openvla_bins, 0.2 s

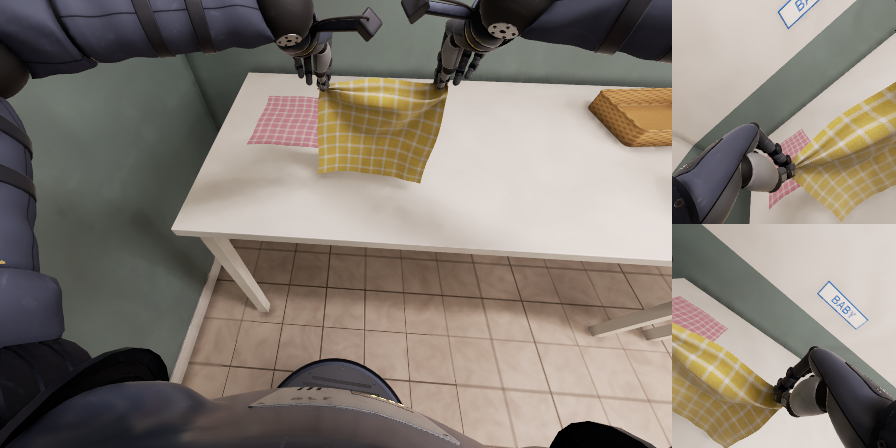R 194 -266 492, 3 34 94, 14 -93 34, 0, tips 15 41 124, 21 47 125, 8 49 126, -13 47 122, -28 49 109. L -26 -281 529, 4 34 94, -14 93 -34, 0, tips 16 -41 124, 22 -45 124, 8 -49 126, -13 -47 122, -28 -49 109. Base. Head 8 56. Camera 556, 0 -56 -83

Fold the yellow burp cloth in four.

128 128 128 128 128 128 0 128 128 128 128 128 128 128 128 128 128 128 128 128 128 128 128 128 127 128 128 128 0 128 128 128 128 128 128 128 128 128 128 128 128 128 128 128 128 128 104 128 128
